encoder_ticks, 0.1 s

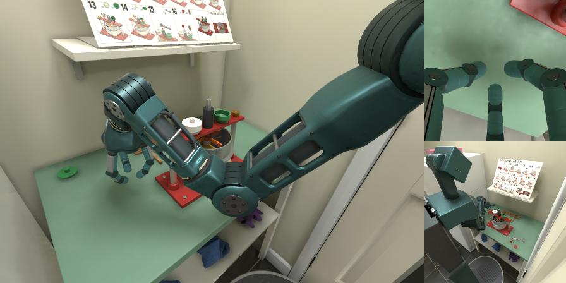R joints -48 28 110 -28 -102 -151, 428 301 883, 5 3 -100, -100 -7 -6, 25, tips 0 -21 152, 18 11 153, -18 10 153. Torso joints 588. Base. Camera 1 360 1237, 68 -50 -53, -55 -83 6
1507,2367,3301,1732,891,334,25,0,-21,152,18,11,153,-18,10,153,588,0,0,2048

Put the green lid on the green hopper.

1509,2372,3305,1731,884,329,26,0,-21,152,18,11,153,-19,11,153,563,0,0,2048
